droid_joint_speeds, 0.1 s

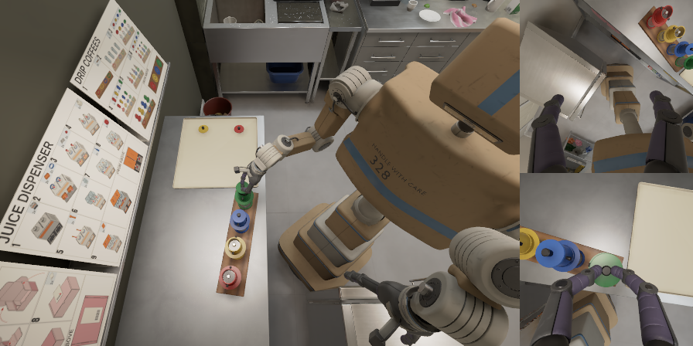R joints -6 7 12 122 -17 -95 128, 358 -388 216, 37 -22 -90, -51 -86 0, 11, tips 0 -14 146, 0 14 147. L joints 143 6 -121 85 -73 55 -108, 383 143 559, 0 0 -100, 0 -100 0, 126, tips 0 75 146, 0 -74 147. Torso joints 708. Base. Camera 567 -12 1134, -29 -36 -89, -79 62 0

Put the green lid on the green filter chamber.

[-0.03, 0.08, -0.10, -0.06, -0.01, 0.08, 0.14, 1.00, 0.000, 0.000, 0.000, 0.000, 0.000, 0.000, 0.00, 0.00, 0.00, 0.00, 0.00, 0.00, 0.00, 0.00, 0.000, 0.000, 0.000, 0.000, 0.000, 0.000, 0.000, 0.000, 0.000, 0.00]
